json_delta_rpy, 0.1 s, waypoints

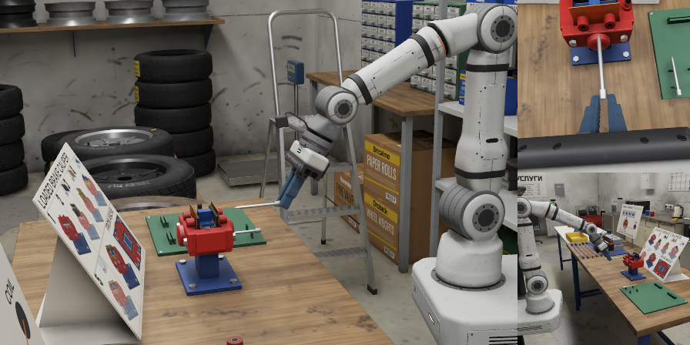R 485 105 139, 50 10 -86, 22 -98 1, 10. Base. Camera 562 1529 589, -2 -96 -26, -100 3 -3

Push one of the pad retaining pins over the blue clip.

{"arm": {"position": {"x": 9.0, "y": 27.8, "z": -7.6}, "rotation": {"roll": 0.0, "pitch": 0.5, "yaw": 0.5}, "grip": 0.00}, "base": {"forward": 0.2, "left": 0.0, "turn_left": 0.0}}
